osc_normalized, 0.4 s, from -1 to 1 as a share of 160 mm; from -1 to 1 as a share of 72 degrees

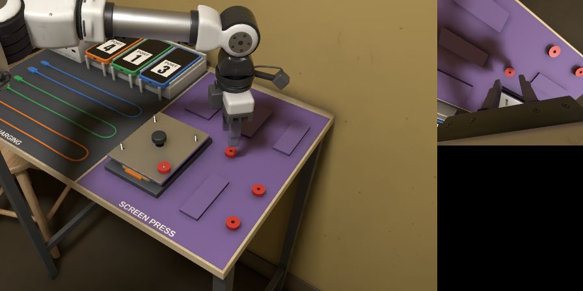R 775 -97 917, 0 1 -100, -75 -66 -1, 37. Base. Camera 217 -361 1471, 64 33 -69, 48 -87 3

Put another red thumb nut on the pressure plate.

[0.010, -0.008, -0.099, -0.003, -0.002, 0.157, 0.32, 0.000, 0.000, 0.000]
